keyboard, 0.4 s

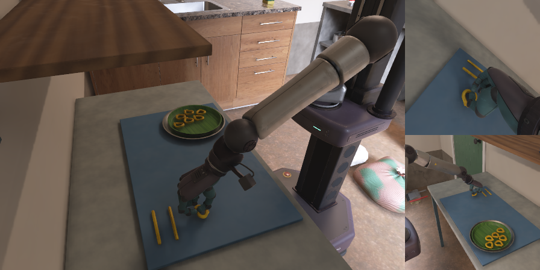R -20 560 432, 0 100 0, -95 0 -31, 0, tips 17 37 107, 19 51 108, 7 43 70, -10 40 63, -21 40 56. Base. Camera 586, 0 59 81, 100 1 0

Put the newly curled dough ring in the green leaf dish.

> d5 r34 w60 q16 ring 0 1 -1
